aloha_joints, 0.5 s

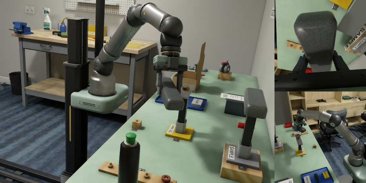R joints 22 36 -33 67 13 62 11, 521 -465 223, 14 -33 -93, 88 47 -3, 58. Torso joints 426. Base. Camera 705 -1361 520, -30 90 -32, 94 34 7
[0.384, 0.622, -0.583, 1.177, 0.234, 1.081, 0.187, 0.52, 0.426, 0.000, 0.000, 0.000]

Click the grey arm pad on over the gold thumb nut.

[-0.067, 0.569, -0.841, 1.319, 0.056, 1.117, 0.859, 0.39, 0.426, 0.000, 0.000, 0.000]
